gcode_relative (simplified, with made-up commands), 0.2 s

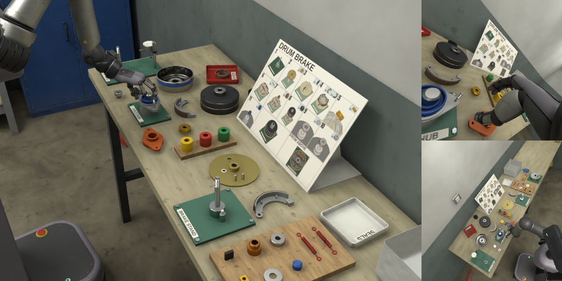R 430 -215 123, 29 -11 -95, 58 -77 26, 50, tips 13 8 104, 20 71 106, 5 71 105, -8 34 56. Base. Camera -152 -1407 898, 47 66 -59, 82 -58 0

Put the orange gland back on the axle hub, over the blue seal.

G91 G1 X-12.5 Y-17.2 Z-0.2 A4.2 B-7.4 C-13.4 S50.6
